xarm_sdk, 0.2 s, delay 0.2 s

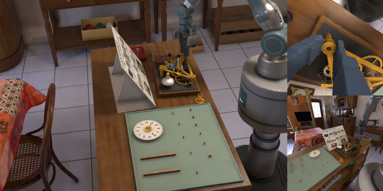R 436 -237 99, -4 10 -99, -38 92 11, 23. Base. Camera 555 1607 1242, 5 -79 -61, -100 -3 -5
arm.set_servo_cartesian([435.6, -237.1, 99.1, 173.9, -0.1, -157.7])
arm.set_gripper_position(216)
base.move(0.0, 0.0, 0.0)

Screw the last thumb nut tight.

arm.set_servo_cartesian([444.6, -238.1, 98.6, 173.9, -0.2, -209.7])
arm.set_gripper_position(0)
base.move(0.1, 0.1, 0.0)
